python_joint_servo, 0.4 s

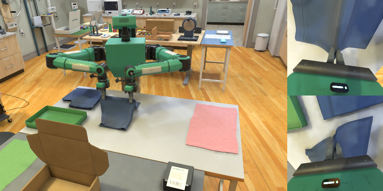R joints 101 38 -98 117 -87 86 5, 503 -131 106, 6 -3 -100, -96 27 -7, 8. L joints 95 29 -92 104 91 -87 -30, 563 68 106, 7 -2 -100, -96 27 -8, 7. Torso joints 529. Base. Camera 1886 219 854, -88 -4 -47, -3 100 -3
right.servo_j([1.754, 0.666, -1.709, 2.050, -1.526, 1.499, 0.080])
right.gripper.move(0.008)
left.servo_j([1.662, 0.504, -1.610, 1.817, 1.581, -1.514, -0.529])
left.gripper.move(0.007)
torso.move(0.529)
base.move(0.000, 0.000, 0.000)

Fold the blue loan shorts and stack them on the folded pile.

right.servo_j([1.774, 0.665, -1.694, 2.054, -1.511, 1.518, 0.077])
right.gripper.move(0.005)
left.servo_j([1.679, 0.510, -1.597, 1.827, 1.583, -1.524, -0.524])
left.gripper.move(0.006)
